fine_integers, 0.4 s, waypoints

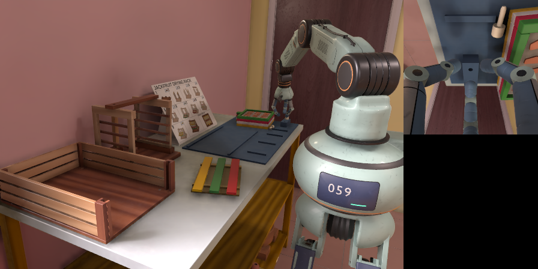R -652 -345 890, -24 0 -97, -49 -86 12, 31, tips 0 -24 147, 20 12 147, -21 12 147. Base. Camera 937 -8 1253, -85 -43 -30, -46 89 2
-65158,-34480,89037,29539,-7984,-3636,3130,0,-2383,14676,2021,1177,14654,-2059,1179,14702,0,0,0

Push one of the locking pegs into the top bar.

-65031,-34484,89120,29537,-7983,-3653,3175,0,-2404,14682,2043,1183,14692,-2084,1203,14713,-8441,170,16
